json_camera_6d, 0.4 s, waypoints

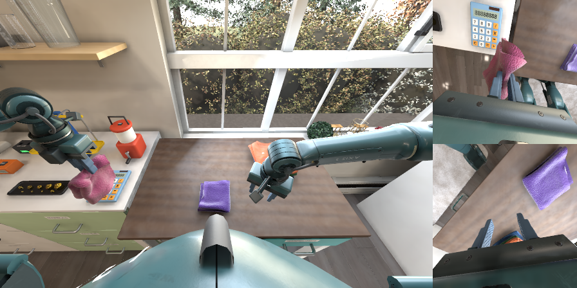R 148 164 481, -1 66 75, -87 -37 31, 51. L -383 75 432, 0 73 68, 100 4 -3, 13. Base. Head 0 43. Camera 1378, 0 -73 -68
{"right": {"position": [0.148, 0.164, 0.481], "rotation": [-0.485, 0.654, -0.580, -0.874, -0.374, 0.310], "gripper": 0.051}, "left": {"position": [-0.383, 0.075, 0.432], "rotation": [0.051, -0.680, 0.732, 0.999, 0.038, -0.035], "gripper": 0.013}, "base": [0.000, 0.000, 0.000], "head": [0.001, 0.753]}

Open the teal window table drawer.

{"right": {"position": [0.148, 0.164, 0.481], "rotation": [-0.485, 0.654, -0.581, -0.874, -0.374, 0.310], "gripper": 0.051}, "left": {"position": [-0.383, 0.076, 0.432], "rotation": [0.051, -0.679, 0.732, 0.999, 0.036, -0.037], "gripper": 0.007}, "base": [0.000, 0.000, 0.000], "head": [0.001, 0.753]}
